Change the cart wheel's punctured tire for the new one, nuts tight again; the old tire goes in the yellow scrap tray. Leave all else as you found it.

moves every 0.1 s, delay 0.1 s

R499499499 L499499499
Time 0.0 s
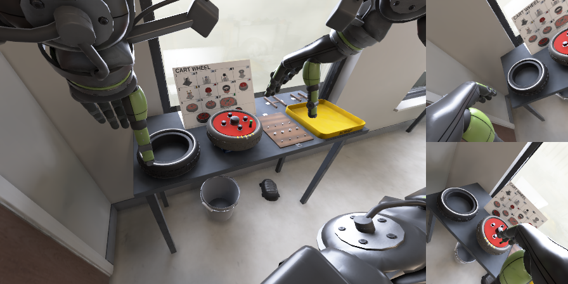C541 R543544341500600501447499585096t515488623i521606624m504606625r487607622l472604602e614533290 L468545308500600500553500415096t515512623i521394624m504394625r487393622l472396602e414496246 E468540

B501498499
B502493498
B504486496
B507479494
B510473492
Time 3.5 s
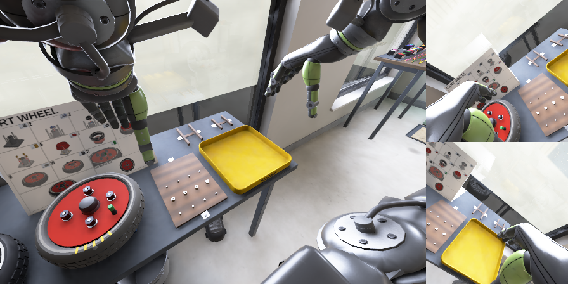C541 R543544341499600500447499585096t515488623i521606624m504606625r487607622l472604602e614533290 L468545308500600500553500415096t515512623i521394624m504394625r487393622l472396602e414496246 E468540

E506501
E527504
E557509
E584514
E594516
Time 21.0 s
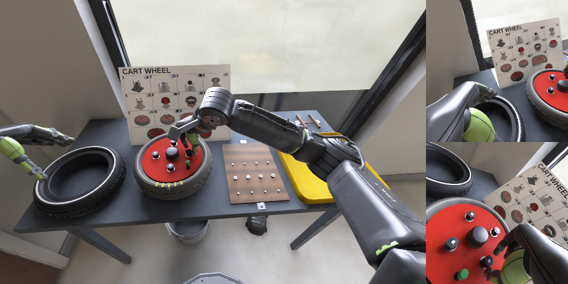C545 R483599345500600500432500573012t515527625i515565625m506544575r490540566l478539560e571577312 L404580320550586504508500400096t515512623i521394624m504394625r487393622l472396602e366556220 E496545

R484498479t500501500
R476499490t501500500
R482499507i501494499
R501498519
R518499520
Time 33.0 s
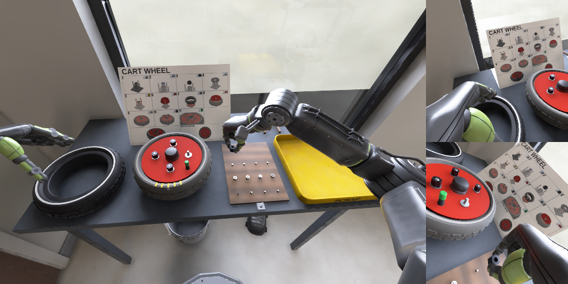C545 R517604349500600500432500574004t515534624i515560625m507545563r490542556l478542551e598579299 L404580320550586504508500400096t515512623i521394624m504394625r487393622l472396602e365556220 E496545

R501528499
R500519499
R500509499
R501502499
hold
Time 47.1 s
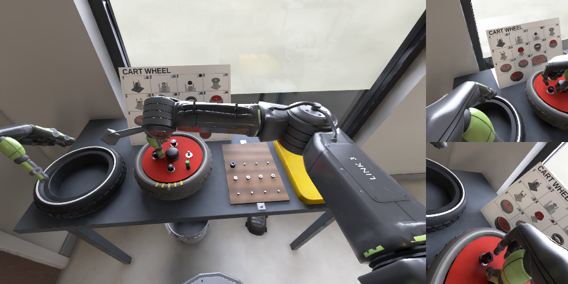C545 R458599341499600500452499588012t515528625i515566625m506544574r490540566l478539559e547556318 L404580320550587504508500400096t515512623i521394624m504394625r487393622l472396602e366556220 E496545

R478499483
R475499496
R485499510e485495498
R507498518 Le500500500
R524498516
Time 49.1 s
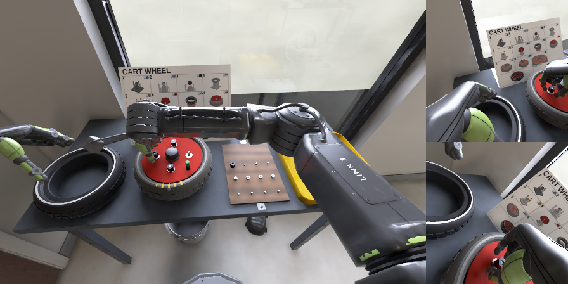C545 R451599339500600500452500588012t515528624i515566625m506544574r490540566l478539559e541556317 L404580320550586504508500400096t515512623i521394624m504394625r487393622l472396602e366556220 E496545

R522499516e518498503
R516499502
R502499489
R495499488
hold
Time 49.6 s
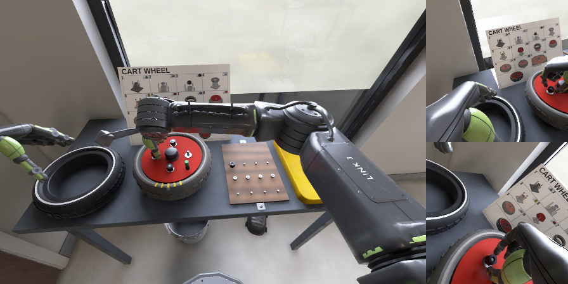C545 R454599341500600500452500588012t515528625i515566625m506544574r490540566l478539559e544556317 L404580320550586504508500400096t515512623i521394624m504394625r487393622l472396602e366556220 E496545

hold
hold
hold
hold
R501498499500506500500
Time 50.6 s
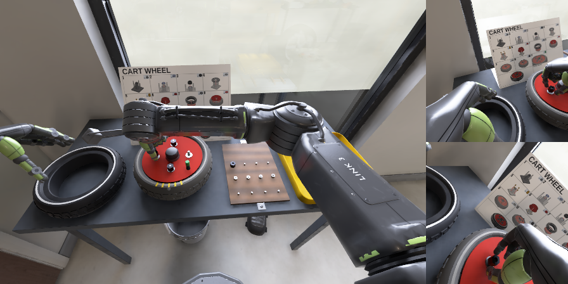C545 R454599341500600500472500596012t515528625i515566625m506544574r490540566l478539559e539555317 L404580320550586504508500400096t515512623i521394624m504394625r487393622l472396602e366556221 E496545

hold
Rt500506500i500496500
hold
Rt500506500i500495500
Rt500503500i500495500
Rt500502499i500499500
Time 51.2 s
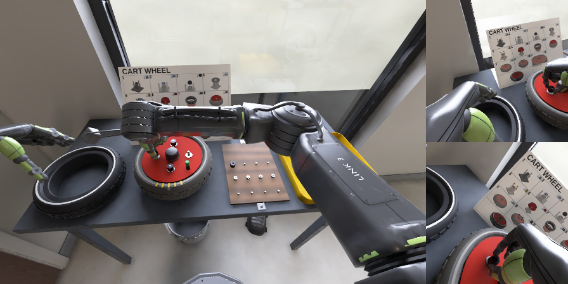C545 R454599341500600500473500596006t515532625i515563625m506544574r490540566l478539559e539555317 L404580320550586504508500400096t515512623i521394624m504394625r487393622l472396602e366556221 E496545

Rt501509497i501492497m500500499r500500499
Rt502517494i503486494m500500497r500500497l500500497
Rt502521492i503481492l501500497
Ri503482493m500500497r500500497
R501497499m500500497r500500497l501501498
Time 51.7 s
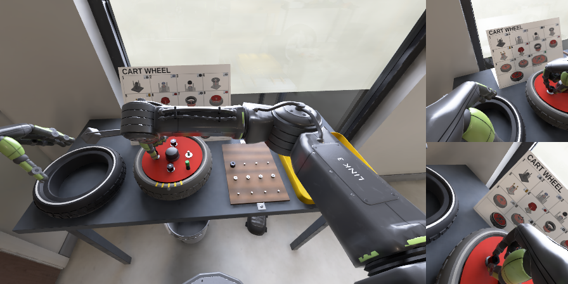C545 R454599341500600500473500596003t515534624i516561625m506544572r490540563l479540557e539555317 L404580320550586504508500400096t515512623i521394624m504394625r487393622l472396602e366556221 E496545

R501495499m500500497l500500498
R501492499m500500497r500500497l500500498e498490500
R502489499m500500497r500500497l500500498e500486501
R508483500500499500500e506487501
R516480501500497500500m500500497r499501498l500501498e513488502
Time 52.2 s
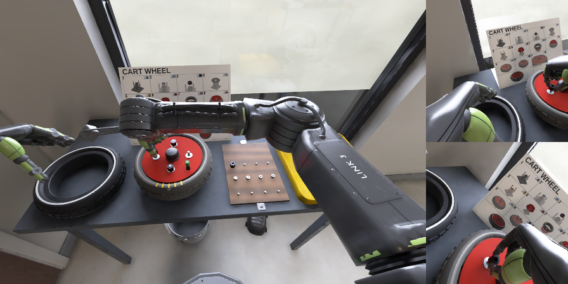C545 R455595341500600500472500596003t515535624i516561625m506544567r491540559l479540554e540551317 L404580320550586504508500400096t515512623i521394624m504394625r487393622l472396602e366556220 E496545

R531487503500495500500 Le500501500
R544496504500492500500t503519493m500500497r500501498l500501498
R551499506500491500500
R553502505499491500500
R552500505499491500500m500501499r499502499
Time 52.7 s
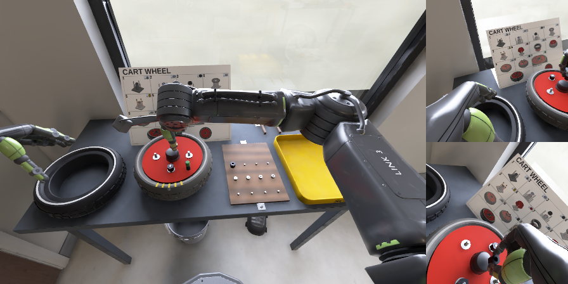C545 R472591343500600500462500592003t515535624i516561625m506544564r490541557l478541551e559550318 L404580320550586504508500400096t515512623i521394624m504394625r487393622l472396602e366556220 E496545

R552500505499490500500
R551501505500490500500
R552501505500491500500
R552500505499491500500
R551501506499491500500e544501474
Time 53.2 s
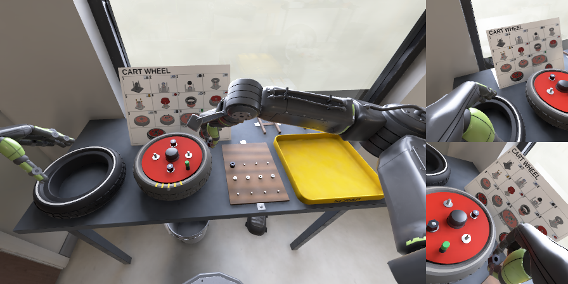C545 R503592346500600500445500583003t515535624i516561625m507545563r490543556l478541551e594554307 L404580320550586504508500400096t515512623i521394624m504394625r487393622l472396602e366556220 E496545

R551505506500491500500e540500472
R549511505500491500500
R536525503500493500500
R523538502500496500500
R512543501
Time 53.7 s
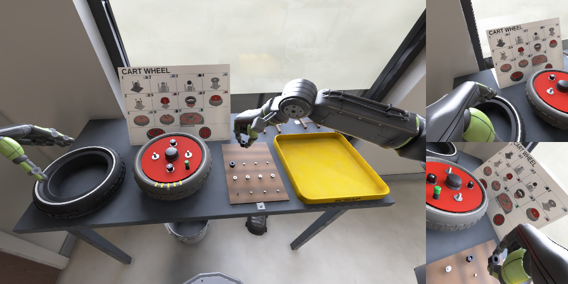C545 R527600349500600500433500574003t515535624i516561625m507545563r490543556l478541551e610559294 L404580320550586504508500400096t515512623i521394624m504394625r487393622l472396602e365556221 E496545

R504539500
R500530499
R500520499
R501509499
hold
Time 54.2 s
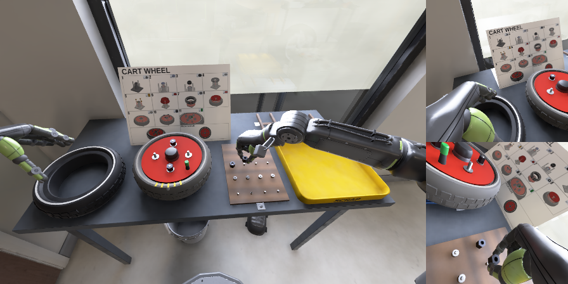C545 R529618349500600500432501573003t515535624i516561625m507545563r490543556l478541551e610565293 L404580320550586504508500400096t515512623i521394624m504394625r487393622l472396602e365556220 E496545

hold
R501506501
R502512502
R502512501
R501508500t501515495i502486495
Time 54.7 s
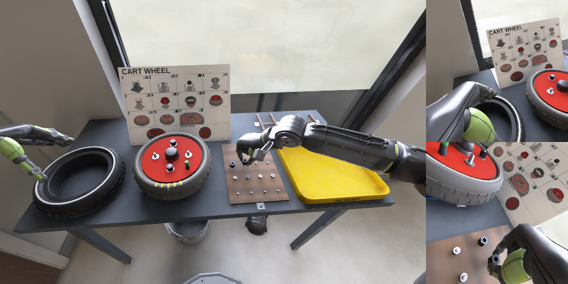C545 R529621350500600500432500574003t515535624i516561625m507545563r490543556l478541551e610567293 L404580320550586504508500400096t515512623i521394624m504394625r487393622l472396602e365556220 E496545

R500504500t501505499i501495499
R500501499t500499500i500501500
Rt500497500i500503500
R501499499t500497500i500503500
hold
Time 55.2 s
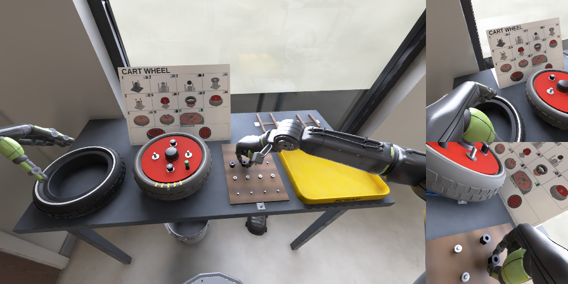C545 R529623350500600500432500574007t515532624i515563625m507545563r490543556l478541551e610568293 L404580320550586504508500400096t515512623i521394624m504394625r487393622l472396602e365556220 E496545

Rt500497500m500500502r500499502l500499502
Rm500498504r500498504l500499503
Rt500498500m500499508r500499503
Rm500499504r500499506l501499505
Rt500499500i499501500m500500502
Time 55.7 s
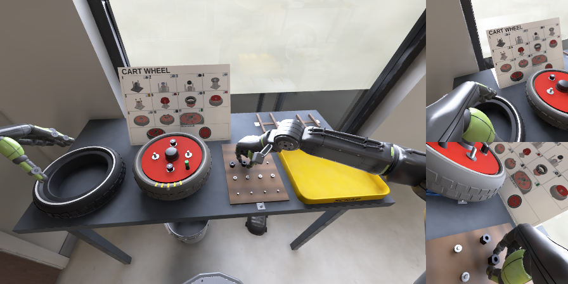C545 R529623350500600500432500574010t515529624i516565625m507544569r490541559l478540554e610568293 L404580320550586504508500400096t515512623i521394624m504394625r487393622l472396602e365556220 E496545

Rm500500502r500500504l500500503
Rr500500502l500500502
R501497499r500500502
R501486500m500500502
R501473500l501500501e501486502
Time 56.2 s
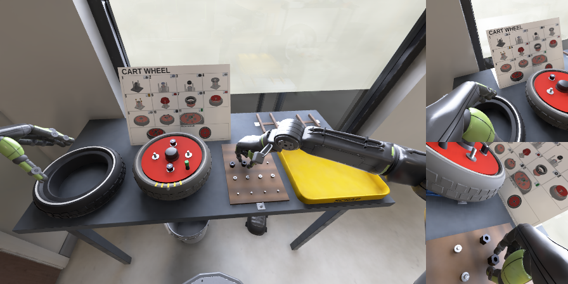C545 R529621350500600500432500574012t515528624i515566625m507544571r490541565l478539559e610567293 L404580320550586504508500400096t515512623i521394624m504394625r487393622l472396602e365556220 E496545

R501461499m500500502r500499501e502481502
R499453498m499500502e502480502
R492450496500499500500e496480507
R483452493500498500500
R470465488500496500500
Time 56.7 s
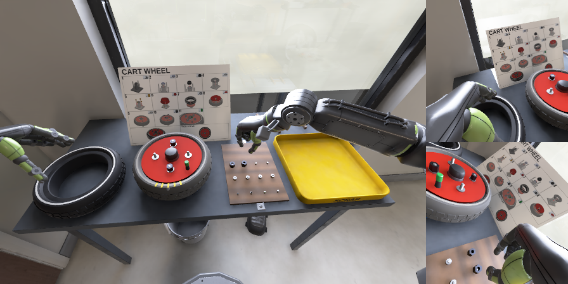C545 R526599349500600500432500573011t515528624i515566625m506543574r490540566l479539559e610558294 L404580320550586504508500400096t515512623i521394624m504394625r487393622l472396602e365556220 E496545

R458477485500495500500
R453490483499495500500
R451497481500495500500
R451500481500495500500e465497522
R451501480500494501500e461495521
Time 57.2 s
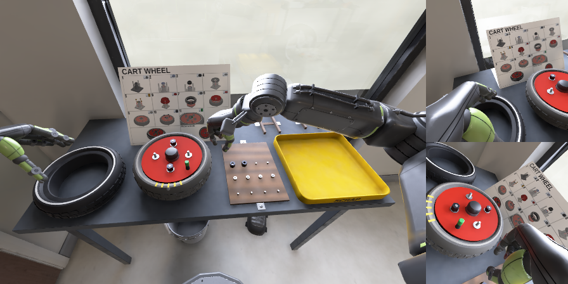C545 R499592340500600500425501566011t515528624i515566625m506543574r490540566l479539559e592554309 L404580320550586504508500400096t515512623i521394624m504394625r487393622l472396602e366556220 E496545

R452501481500494501500
R453501481500495500500
R455498483501496501500
R461500484501496501500
R471500488500496501500
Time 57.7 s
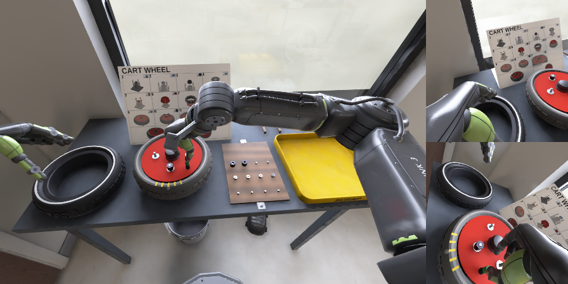C545 R476591331500600500419500559011t515528624i515566625m506543574r490540566l479539559e574552316 L404579320550586504508500400096t515512623i521394624m504394625r487393622l472396602e366556221 E496545

R481499492
R491499495500499500500
hold
hold
hold
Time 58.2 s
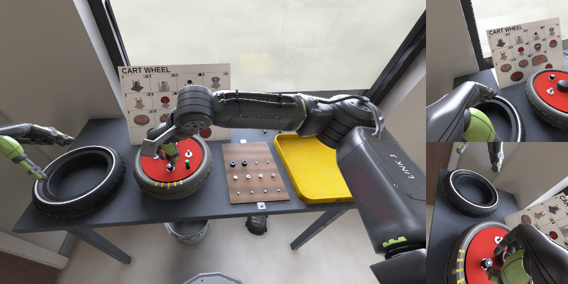C545 R468591328500600499417500556011t515528624i515566625m506543574r490540566l479539559e565552318 L404579320550586504508500400096t515512623i521394624m504394625r487393622l472396602e366556221 E496545

R501508500
R501517501
R501518500
R503513500
R510506502
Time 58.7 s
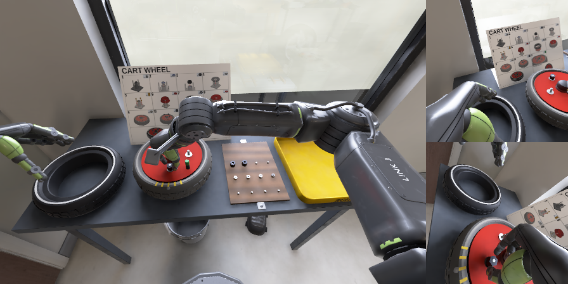C545 R468598329500600500417500556011t515528624i515566625m506543574r490540566l479539559e565556317 L404579320550586504508500400096t515512623i521394624m504394625r487393622l472396602e366556221 E496545

R515501502e513499498
R504499491e503496500
R490499480 Le500496499
R481499487i501495499
R481499503i501492499
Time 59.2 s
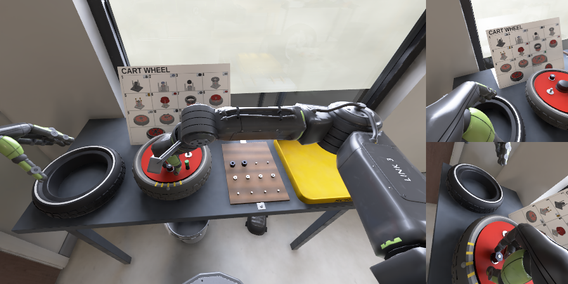C545 R467600325500600500417500556012t515528624i515567625m506543574r490540566l479539559e564556317 L404580320550586504508500400096t515512623i521394624m504394625r487393622l472396602e366556220 E496545

R496500518i500498500
R513499523
R523498512
R521498495t496506499
R505499480t499502500
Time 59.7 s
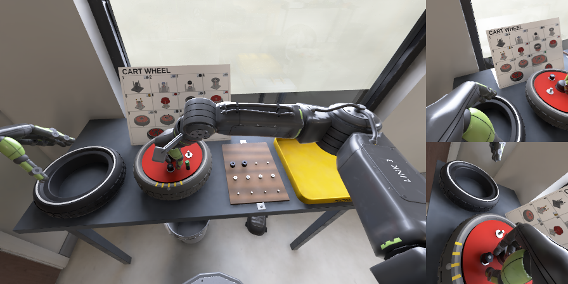C545 R471600331500600500417500556012t515527624i515566625m506543574r490540566l479539559e568557317 L404580320550587504508500400096t515512623i521394624m504394625r487393622l472396602e366556220 E496545

R488499475
R479499484
R481499503i501494499
R497498519
R514499523i500499500
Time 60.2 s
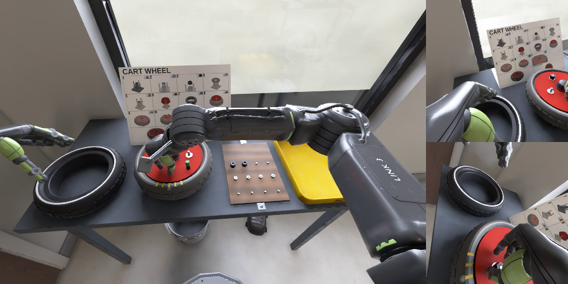C545 R465600328500600500417501556011t515528625i515566625m506543574r490540566l479539559e562557318 L404580320550586504508500400096t515512623i521394624m504394625r487393622l472396602e366556221 E496545

R523499512
R522499497t494504499
R505499480t499502499
R488499475
R479499485t501500500
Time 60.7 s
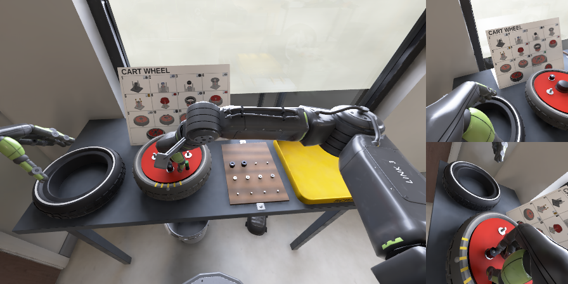C545 R469599326500600500418500557014t515528624i514571626m506543574r490540566l479539559e565557317 L404580320550587504508500400096t515512623i521394624m504394625r487393622l472396602e365556220 E496545

R481499502e480498502
R497498519e497496501 Le500500500
R514499524
R523500512
R521498496t494504499
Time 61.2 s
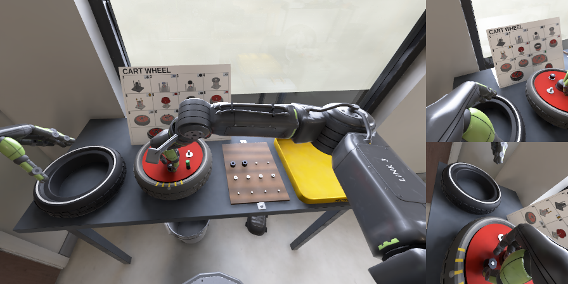C545 R468599332500600500417501556015t518525625i515566626m506543574r490540566l479539559e564557318 L404580320550586504508500400096t515512623i521394624m504394625r487393622l472396602e366555221 E496545

R505500479
R489499475
R479499485
R481499502
R497498519
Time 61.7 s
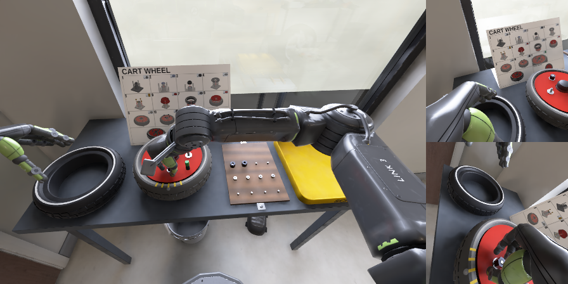C545 R465599327500600500417501556011t515528624i515566626m506543574r490540566l479539559e562557318 L404580320550586504508500400096t515512623i521394624m504394625r487393622l472396602e366556220 E496545

R513498524t501500500
R523499512
R521499496t495505499e520499497
R505499480t498502500e503496500
R488499475
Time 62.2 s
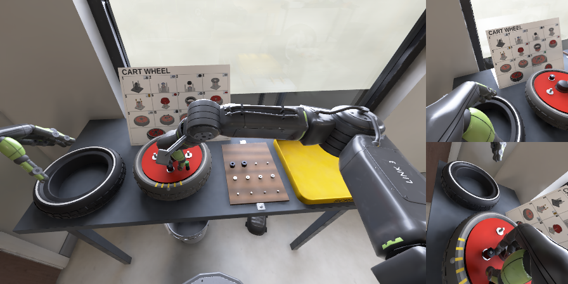C545 R471600330500600500417500556012t515528624i515566626m506543574r490540566l479539559e568558317 L404580320550587504508500400096t515512623i521394624m504394625r487393622l472396602e365556220 E496545

R479500485500499500500
R481498503
R498499519
R514499523
R523499512
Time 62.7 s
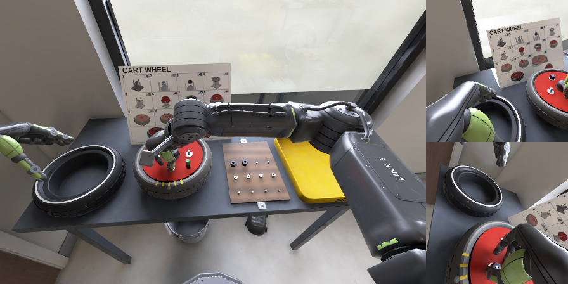C545 R467598331500600500417500556015t520524625i515566626m506543574r490540566l479539559e564556318 L404579320550586504508500400096t515512623i521394624m504394625r487393622l472396602e366555221 E496545

R521499496
R504499480
R488499475
R479499485
R482499502i501494499
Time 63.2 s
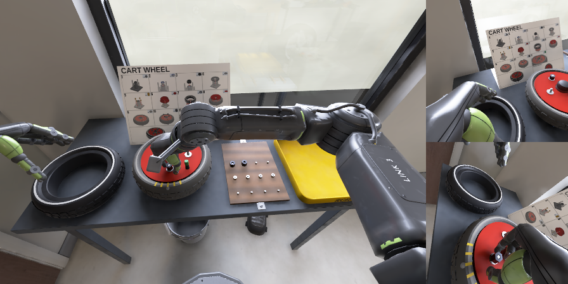C545 R466598325500600500417500556012t515528625i515567626m506543574r490540566l479539559e563556317 L404579320550586504508500400096t515512623i521394624m504394625r487393622l472396602e366555220 E496545

R498499519i500499500e497498500
R514499524e511497499 Le501498500
R522499512
R521500496
R504498480
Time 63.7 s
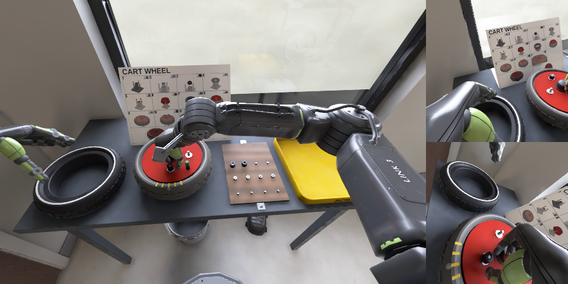C545 R471599331500600500417500556012t515528625i515566626m506543574r490540566l479539559e568557317 L404580320550587504508500400096t515512623i521394624m504394625r487393622l472396602e366556220 E496545

R489499475
R480499485
R482499503i501494499
R497498519i500498499
R512499525
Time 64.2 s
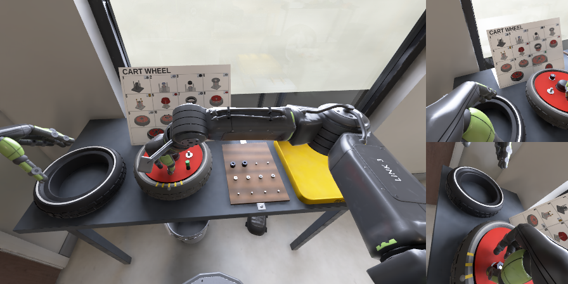C545 R465599329500600500417500556012t517527625i515566626m506543574r490540566l479539559e563557318 L404580320550586504508500400096t515512623i521394624m504394625r487393622l472396602e366556221 E496545

R513499518
R506499509
hold
R500499499
hold
